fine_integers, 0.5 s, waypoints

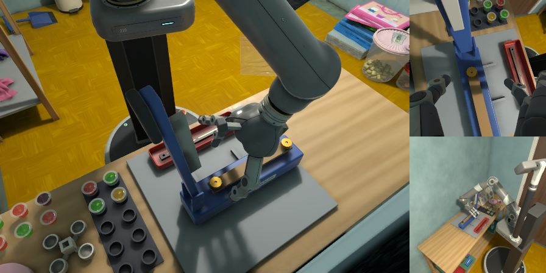R 594 129 146, -4 -44 -90, -100 2 3, 120, tips 0 -73 176, 30 125 157, 0 71 178, -30 122 159. Base. Camera 893 -7 686, -58 17 -80, 28 96 0
59382,12897,14644,19436,-19681,4186,12044,0,-7304,17590,3034,12455,15709,0,7070,17801,-3034,12244,15905,0,0,0

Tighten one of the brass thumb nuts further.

49086,15697,20428,19463,-22726,1867,12012,0,-7334,17595,3034,12502,15681,0,6993,17808,-3034,12528,15627,0,0,-2
